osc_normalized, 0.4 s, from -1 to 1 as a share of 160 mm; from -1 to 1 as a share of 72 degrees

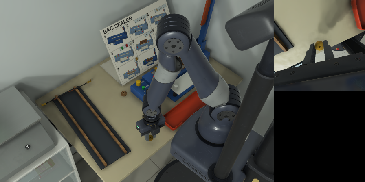R 265 162 51, 0 0 -100, -33 -94 0, 24. Base. Camera -176 714 1185, 44 -47 -76, -73 -68 0

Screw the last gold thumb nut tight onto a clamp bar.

[0.323, -0.436, 0.195, 0.003, 0.000, 0.287, 1.00, 0.000, 0.000, 0.000]
